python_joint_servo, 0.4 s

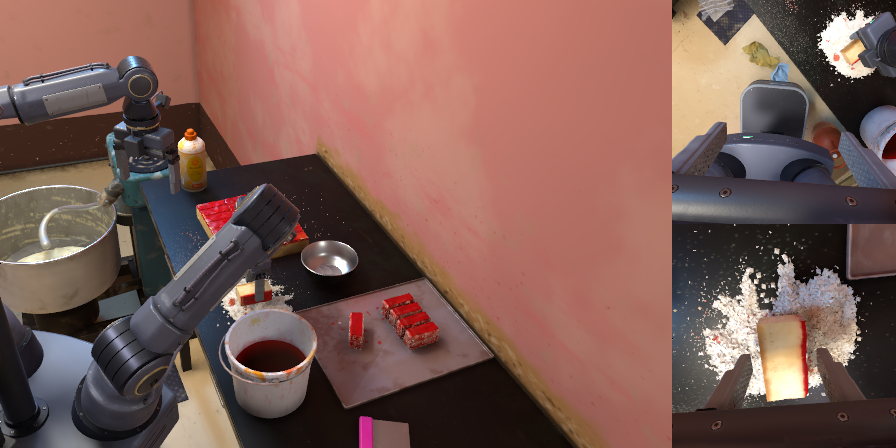R joints 22 37 30 99 -46 58 77, 480 -231 55, 0 0 -100, -72 -70 0, 63. L joints -52 29 -5 67 -11 99 47, 375 -43 362, 0 0 -100, 0 -100 0, 110. Torso joints 507. Camera -533 -733 1039, 78 24 -57, 34 -94 7
right.servo_j([0.389, 0.651, 0.519, 1.729, -0.802, 1.013, 1.341])
right.gripper.move(0.063)
left.servo_j([-0.904, 0.506, -0.091, 1.172, -0.195, 1.722, 0.814])
left.gripper.move(0.110)
torso.move(0.507)

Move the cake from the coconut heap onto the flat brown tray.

right.servo_j([0.388, 0.685, 0.492, 1.738, -0.827, 0.968, 1.362])
right.gripper.move(0.057)
